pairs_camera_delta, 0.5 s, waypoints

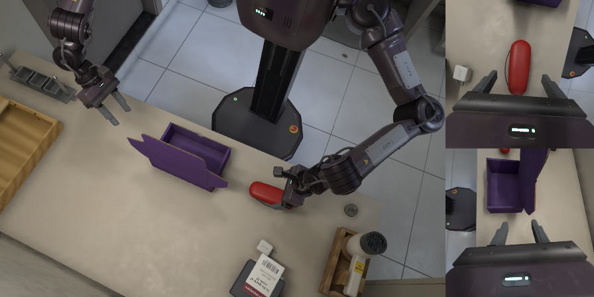R -304 -100 943, 43 68 59, -40 73 -55, 50. L 180 133 994, -31 28 91, 34 -86 38, 97. Base. Camera 1048, 3 -40 -92

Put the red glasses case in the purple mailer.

R: position x=+0 y=+0 z=-1 | L: position x=-11 y=+13 z=+43 | base forward=+0 left=+0 turn_left=+0.0
